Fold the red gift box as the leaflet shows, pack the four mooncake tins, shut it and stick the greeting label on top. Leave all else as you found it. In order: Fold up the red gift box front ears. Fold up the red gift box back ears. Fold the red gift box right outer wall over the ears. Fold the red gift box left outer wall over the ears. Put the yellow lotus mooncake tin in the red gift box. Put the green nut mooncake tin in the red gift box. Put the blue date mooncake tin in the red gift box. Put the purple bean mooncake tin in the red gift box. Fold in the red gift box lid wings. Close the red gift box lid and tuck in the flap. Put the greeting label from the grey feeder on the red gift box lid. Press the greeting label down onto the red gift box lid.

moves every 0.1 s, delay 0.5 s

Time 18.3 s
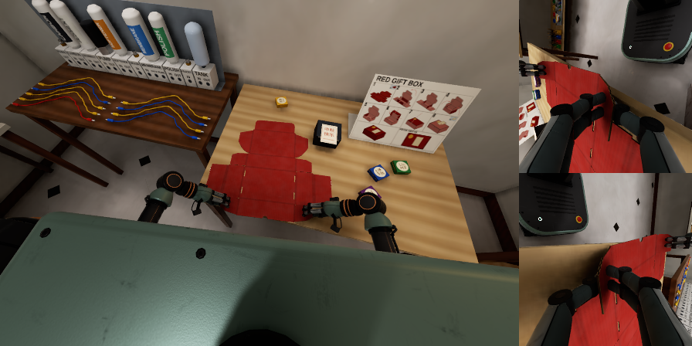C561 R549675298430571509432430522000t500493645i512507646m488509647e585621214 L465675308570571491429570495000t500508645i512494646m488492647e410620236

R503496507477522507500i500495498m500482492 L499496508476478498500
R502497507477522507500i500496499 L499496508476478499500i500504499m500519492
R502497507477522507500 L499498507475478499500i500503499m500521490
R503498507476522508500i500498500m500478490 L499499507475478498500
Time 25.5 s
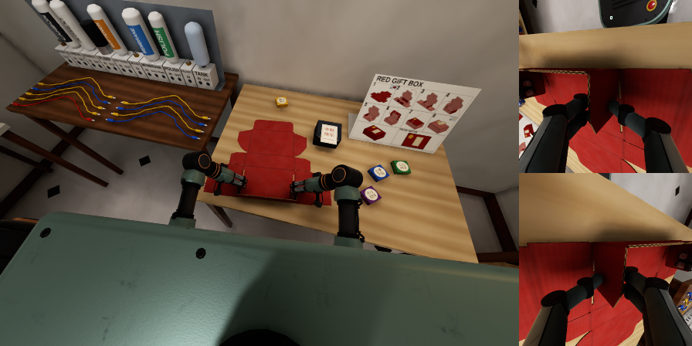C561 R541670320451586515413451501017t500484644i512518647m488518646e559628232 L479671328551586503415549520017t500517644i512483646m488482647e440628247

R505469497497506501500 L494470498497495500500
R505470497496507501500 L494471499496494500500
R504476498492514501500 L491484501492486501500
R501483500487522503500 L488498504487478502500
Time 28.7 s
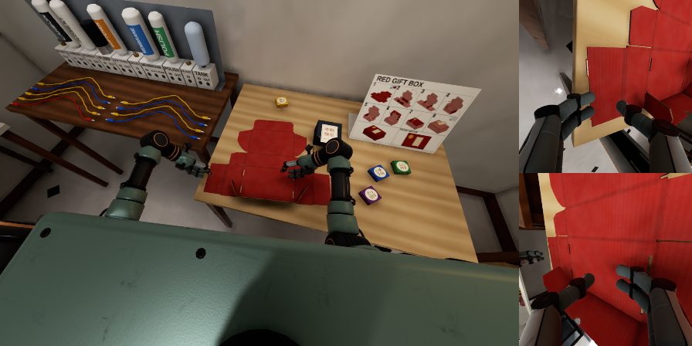C561 R531668340439579507578562492030t500476645i512523647m488523647e558624257 L439670342550587494586450489030t500524645i512477646m488477647e406616266

R500511499
R498509499i500507502m500507502
Ri500509503m500509503
Ri500511503m500511503
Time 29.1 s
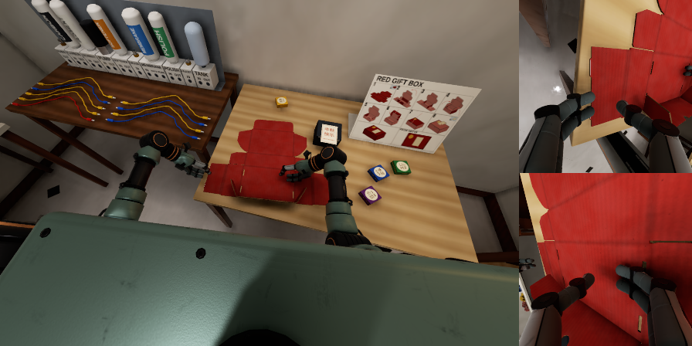C561 R531676340439579507578562490028t500476645i512521646m488521646e559624257 L439670341550586494586450490030t500524645i512477646m488477647e406616265

Ri500512503m500512503
Ri500514504m500514504
Ri500515504m500515504 L500499501
Ri500516504m500516504 L500500502
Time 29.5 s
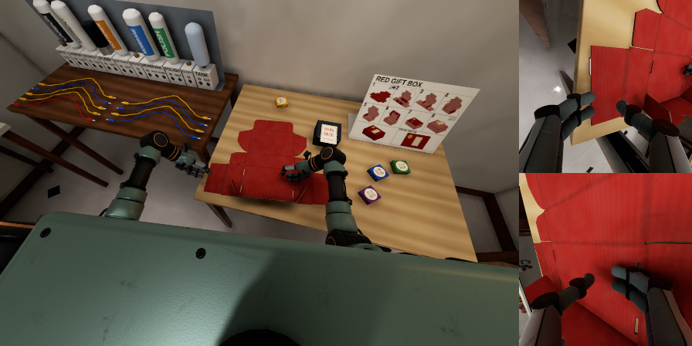C561 R532678341440580508579560490023t500476645i512516645m488516644e559624259 L439670342550586494586450489030t500524645i512477646m488477647e406617267

Ri500517504m500517504
Ri500518504m500518504
Ri500519504m500519504
Ri500519504m500519504
Ri500520504m500520505 L500505504
Ri500521504m500520505 L498515508
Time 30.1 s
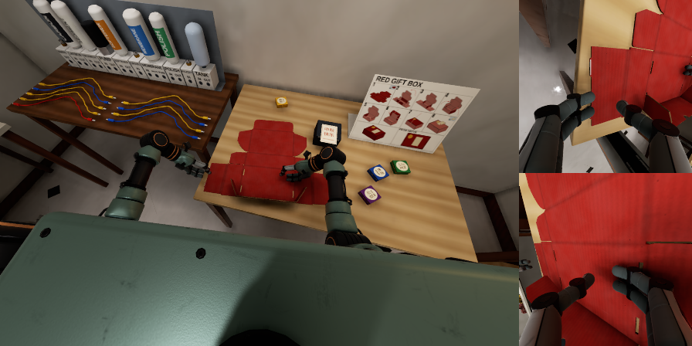C561 R532677341440580508579561490025t500476645i512518645m488518645e559624259 L439670343550586494586450489030t500524645i512477646m488477647e406617267

Rm500521505 L499519508
Ri500522504m500521504 L502516505
Rm500522504 L505510502
Ri500523504 L508504500
Rm500523504 L510502499
Ri500523504m500523504 L511502499
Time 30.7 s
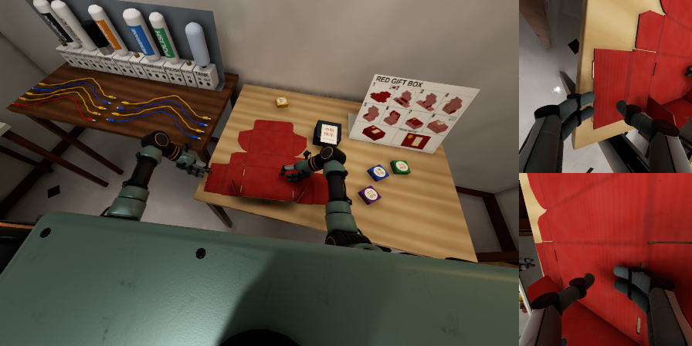C561 R532677342440579508579561490027t500476645i512520645m488520645e559624259 L439674344550586494586450489030t500524645i512477646m488477647e409617270

Ri500524504 L510501500
Rm500524504 L507501500i500498501m500498501
Ri500524504m500524504 L506500500
Rm500524504 L506498500
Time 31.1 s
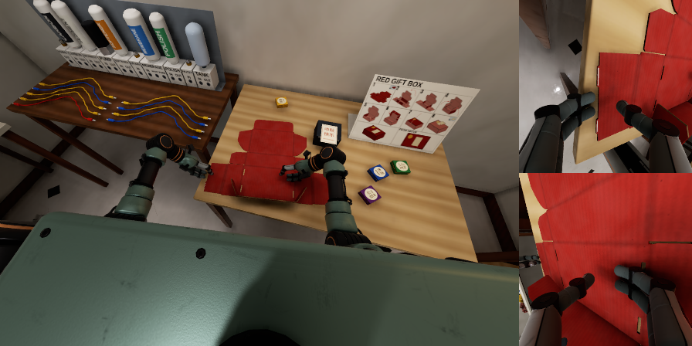C561 R532677342440579508579561490028t500476645i512521646m488521646e559624259 L441677345550587494586450489029t500524645i512478646m488478646e412618270

Ri500524503 L505495500i500501500
Rm500524504 L505491500m500502500
Ri500524503 L505488500499501499500i500504499m500504499
L506486500499501498500i500505499
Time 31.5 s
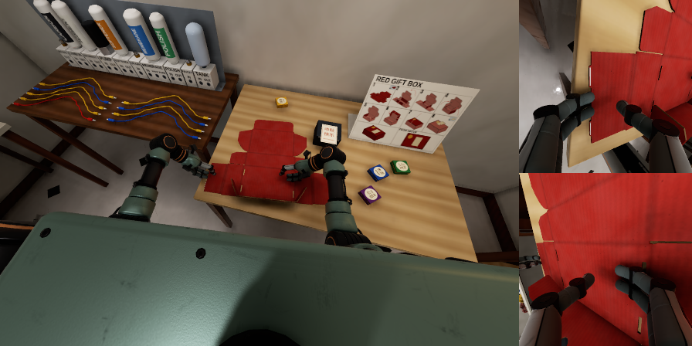C561 R532676342440579508579561490029t500476645i512522646m488522646e559624259 L443677345549587495586451489031t500524645i512476647m488476646e413619270

Ri500524503m500524504 L509483500499500497500i500506499m500506499
L512482499499500495500i500507499
Ri500525503 L515482499499500494500i500508499m500508499
Rm500524503 L517483499499500493500i500509498m500509498
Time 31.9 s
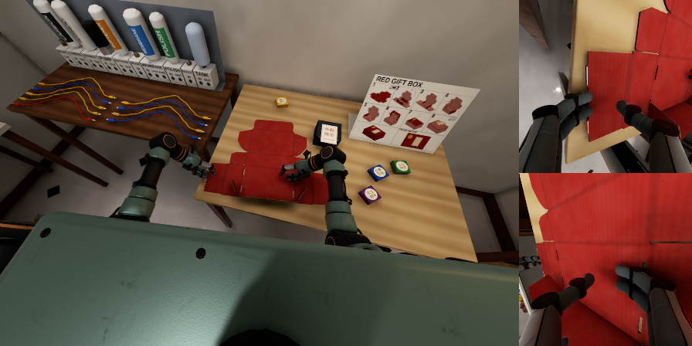C561 R532676342440579508579561490029t500476645i512522647m488522647e559624259 L444674345549587494586450489034t500524645i512473647m488473648e412619269

L519485498499500491500i500510498
Rm500524503 L521489498498500491500i500510498m500509498
L520494498498500492500m500506499
L517497499498500493500
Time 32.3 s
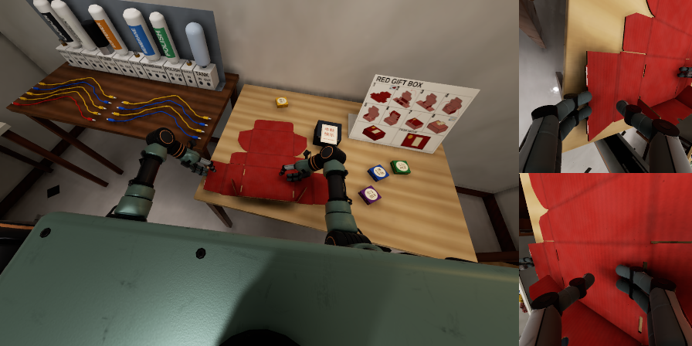C561 R532676342440579508579561490030t500476645i512523647m488523647e559624259 L446667344552585494584447489034t500524645i512473647m488473648e411618270

L512499499499500494500i500499501m500499501
L508501500i500497502m500497502
R500506500 L499504501499500501500i500495502m500495502
R496494504 L486509502500500504500i500494502m500493502
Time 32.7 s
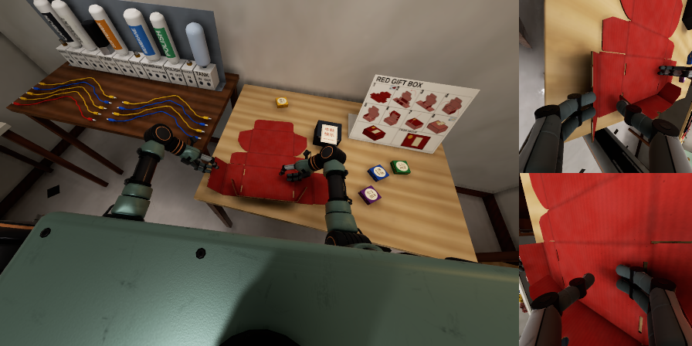C561 R532676342440579508579561490030t500476645i512523647m488523647e559624259 L452661344560579493579439490025t500524645i512482645m488482645e411618270

R501484504 L475513504500500506500i500492503m500492503
R513479499500500500500i500515500m500515500 L469513504501500508500i500492503m500492503
R529482491500500498500i500499499m500499499 L483502506501500507500i500496501m500497501
R544490483501500497500i500483498m500483498 L510488510i500499499
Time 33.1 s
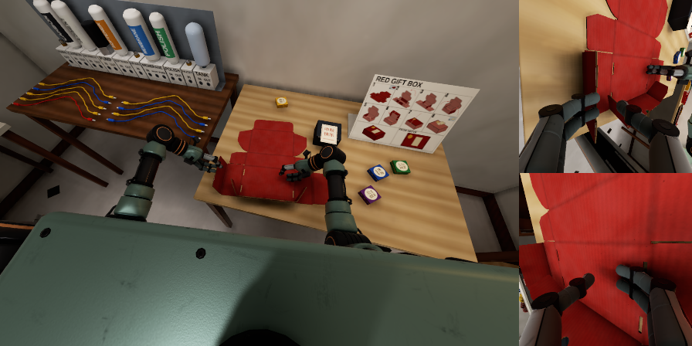C561 R531676342439579508579561490030t500476645i512523647m488523647e559624259 L455659343565576492575435490022t500524645i512484645m488484645e411618270

R553499480500500497500i500480498m500480498 L536485511500500500500m500501499
R555502482499500497500i500485498m500485498 L549494506500500498500i500501499
R556503483499500496500 L554503502500500498500
R555503482500500496500 L553506499500500498500
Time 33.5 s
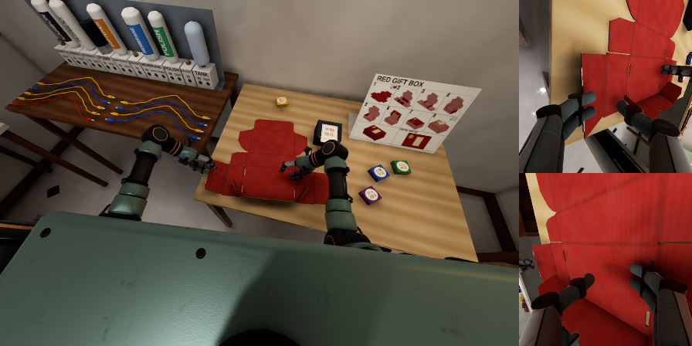C562 R534669341440580507579560489052t500476645i512545649m488545650e561624256 L444664344557582493581442490030t500524645i512477648m488476647e407616268

R554502481500500496500 L553506498500500498500
R554502481500500496500 L552506498500500498500
R541502486499499497500i500499500 L547507498500500498500
R520501493 L541510499
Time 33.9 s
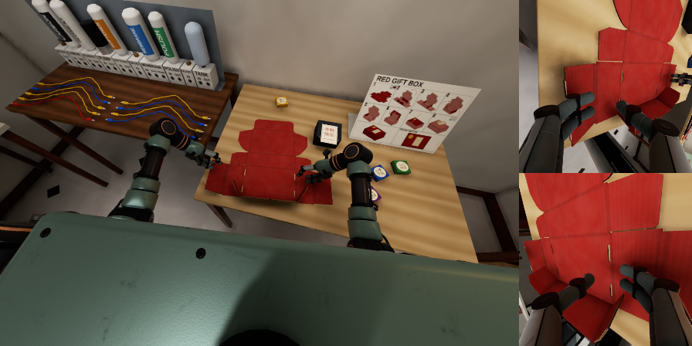C561 R555669334445583507582556489032t500476645i512525647m488525647e579623250 L458661348558581493581442490030t500524645i512477646m488477647e421620273

R503499499500500499500 L529516499500500499500
R498499500 L514521499
L503523499
L499522499
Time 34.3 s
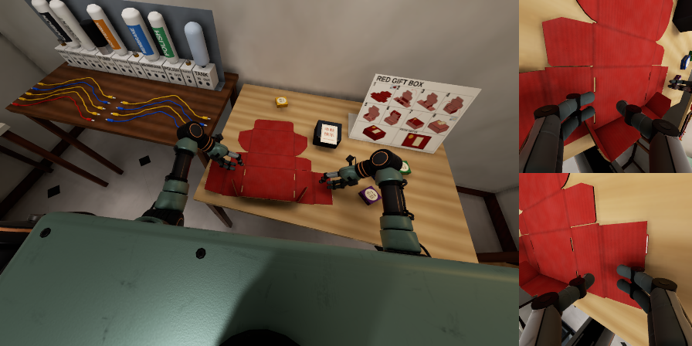C561 R578670326450586507585551489031t500476645i512524647m488524647e595618244 L481664348560580492579440490030t500524645i512477646m488477647e439623273

L499518499
L499514499
L499512499i500498501
Li500495502m500494502
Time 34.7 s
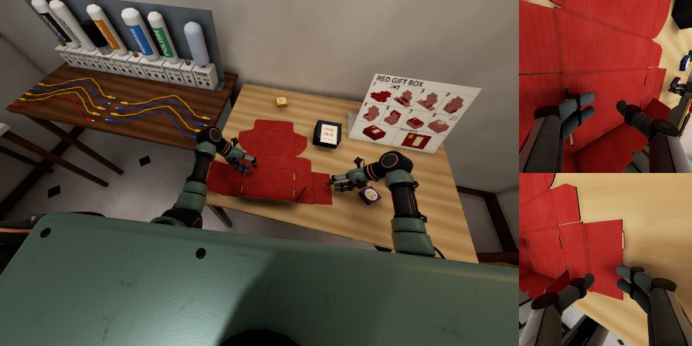C561 R581670325450586506586550489030t500476645i512523647m488524647e596618243 L491670347561579492578439490030t500524645i512477646m488477647e446623273

Li500492503m500491503
Li500490503m500489503
Li500488504m500488504
Li500487504m500486504
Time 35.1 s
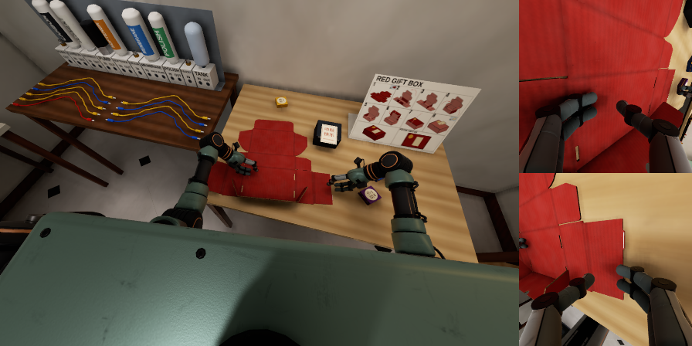C561 R581670326450587506586550489030t500476645i512523647m488524647e596618244 L491677348561579492578439490024t500524645i512483644m488483644e446623274

Li500485504m500485504
R500500501 Li500484504m500484504
Li500483505m500482504
Li500482505m500481505
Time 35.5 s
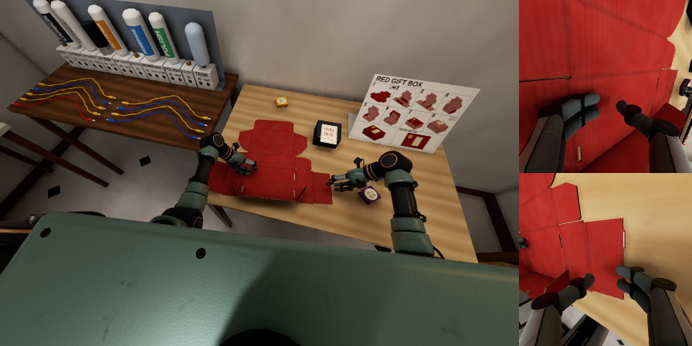C561 R581670326450587506586550489030t500476645i512523647m488524647e596618245 L491677349560580493579440490023t500524645i512484644m488484644e446623275

Li500481505m500481505
Li500481505m500480505
R500502502 Li500480504m500479504
R502510504500499500500 Li500479504m500479504
R503518507500498500500 Li500479504m500478504
R501519506 Li500478504m500477504
R497514503 Lm500477504
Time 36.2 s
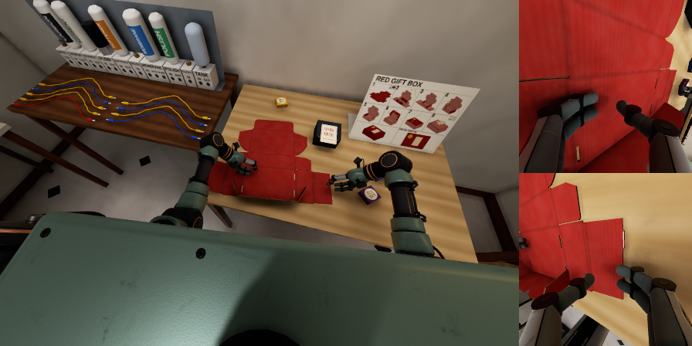C561 R581670326450587506586550489030t500476645i512523647m488524647e596618245 L491677349560579493579439490025t500524645i512482645m488482645e446623275

R493507502 Li500477504m500476504
R491502502 Li500477504m500476504
R490502501m500501500 Li500477504m500476503
R489502501 Li500477504m500475503
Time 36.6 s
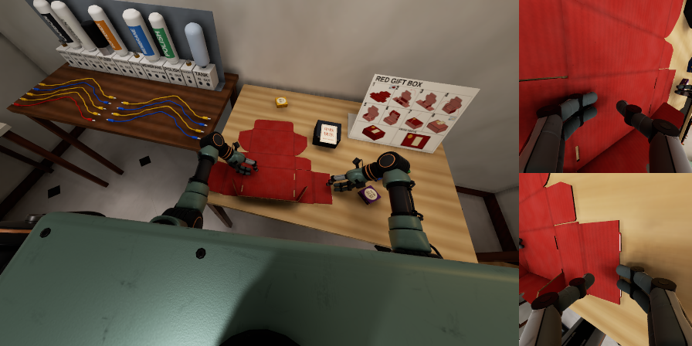C561 R582674328450586506586550490030t500476645i512523647m488524647e594619248 L491677349560579493579439490026t500524645i512480646m488481646e446623275

R489503501 Li500477504
R489503501 Li500477503
R490501501i500497500m500497500 Lm500476503
R490498501i500496500m500496500 Lm500476503
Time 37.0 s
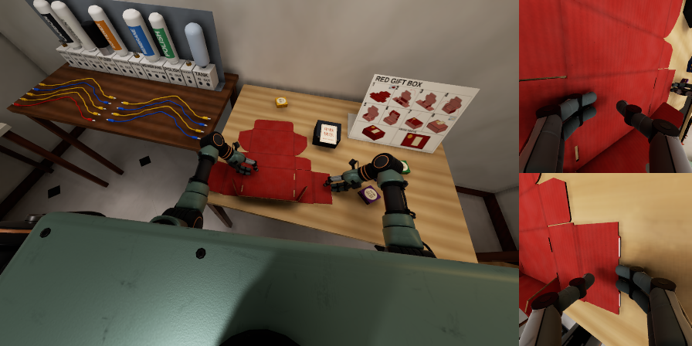C561 R580677329451587506586550491030t500476645i512523647m488523646e592619249 L492677349560579493579439490027t500524645i512479646m488480646e446623275

R491495501i500494499m500494500 Li500477503m500476503
R491491502i500492499m500492499 Lm500475503
R491486502500500503500i500489498m500489498
R490484503500500504500i500488498m500488498
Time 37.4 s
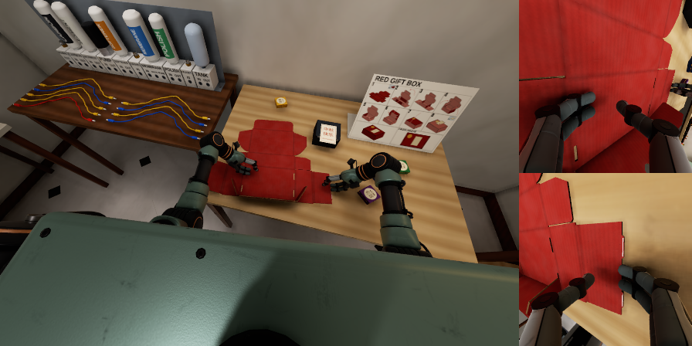C561 R579677329452587506587549491033t500476645i512526647m488526646e590620249 L491676349560579493579439490029t500524645i512478646m488478646e446623276

R487482503500500505500i500486497m500487497
R484481503501500506500i500485497m500485497
R482482504501500508500i500484497m500484497
R481485504501500510500i500485497m500485497 Li500479503
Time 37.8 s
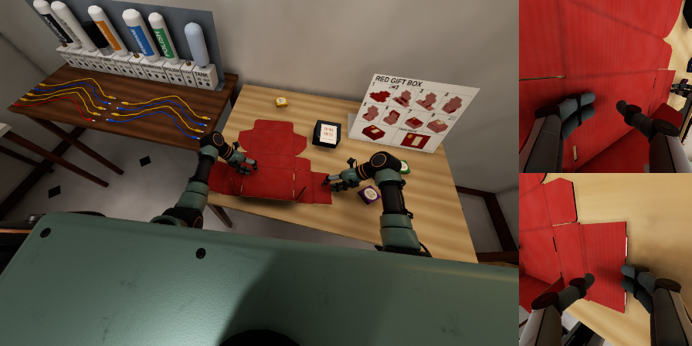C561 R577674329452587505587549490037t500476645i512530648m488530648e590620248 L491676349560580493579439490030t500524645i512477646m488477646e445623275

R478488504501499510500i500487497m500487497
R478492504501499509500 L499515497m500478503
R482495503500500508500i500499501m500499501 Li500480503
R487497503500500507500i500504502m500504502 Li500480504m500478504
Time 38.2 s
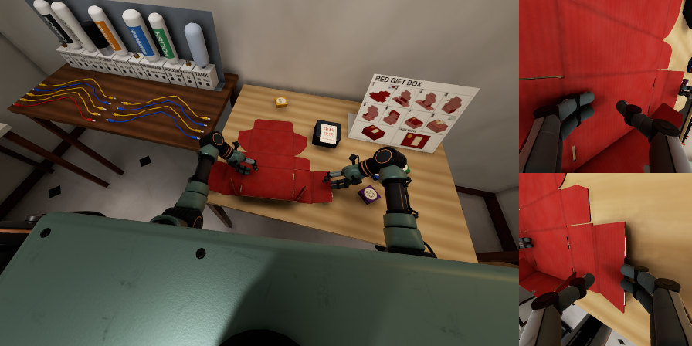C561 R575667329449586506585552490035t500476645i512528647m488528647e591619248 L491676350560580493579440489031t500524645i512476647m488476646e445623276

R493498502i500508502m500508502
R498500501500500501500i500508502m500509502 L500512497
R510505500500500497500i500506501 L503501497499499499500
R522510499499500494500i500504501 L505489498i500480503m500478503
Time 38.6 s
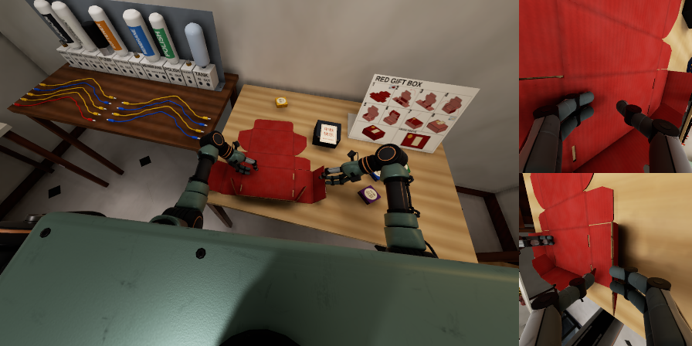C561 R568661330438578507578562492020t500476645i512513644m488513644e592620248 L492676349560579493579439489031t500524645i512476647m488476646e446623276

R530510497499500492500 L498482502499499500500m500482501
R530507498499500491500i500501500 L487479509500499501500i500492500m500490500
R513499510500500493500 L473485519501500503500i500510498m500509498
R494493527500500494500 L462496527501500505500i500517497m500518497
